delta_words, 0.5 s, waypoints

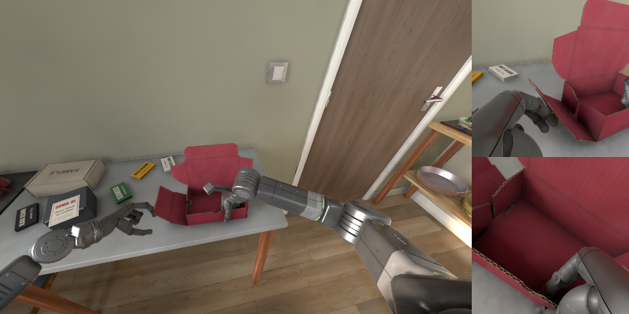R -30 575 358, -13 93 -34, -24 30 92, 0, tips 17 32 125, 24 45 124, 7 45 121, -10 43 56, -22 42 50. L -271 527 304, 71 69 12, 1 16 -99, 42, tips 15 -18 124, 24 -75 125, 7 -75 125, -10 -40 66, -21 -39 60. Base. Head -14 37. Camera 1389, 1 63 77, 100 -1 0

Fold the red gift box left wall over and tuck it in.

R right 2 down 14 near 6 tipnear 1 tipright 1t500522492i496495497m498497499r500500500l500500500 L right 32 up 28 away 13 tipaway 15 cw 15 tipleft 2 open 1t500499500i501498501m500501500r500499500l500499500 B500500500
